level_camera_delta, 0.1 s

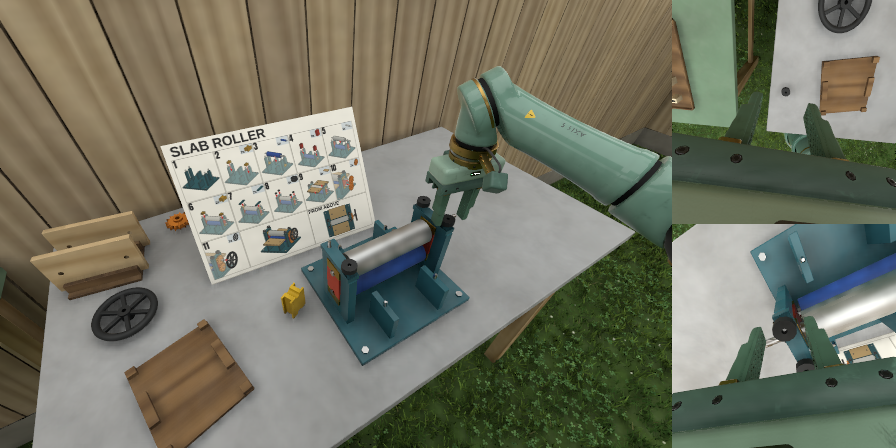R 212 380 431, 0 100 0, -95 0 -31, 44. L -455 281 154, 2 100 0, 90 -2 43, 47. Base. Head -6 43. Camera 563, 0 68 73, 100 0 0

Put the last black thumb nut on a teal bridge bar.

R511467487500496500500 L507548507500458501500 B500500500
